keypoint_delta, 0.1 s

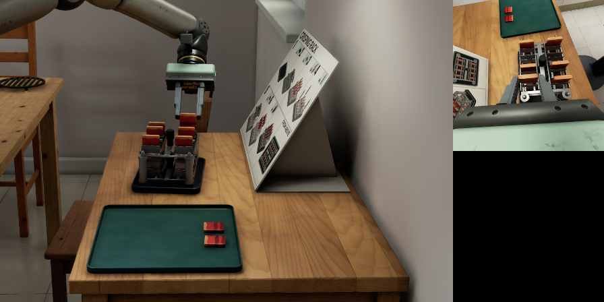R -78 430 1564, -2 71 -71, -100 0 3, 37. Base. Camera 564, 1 31 95, 100 -2 0

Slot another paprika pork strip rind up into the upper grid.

R500504500496501500505501500 B500500500
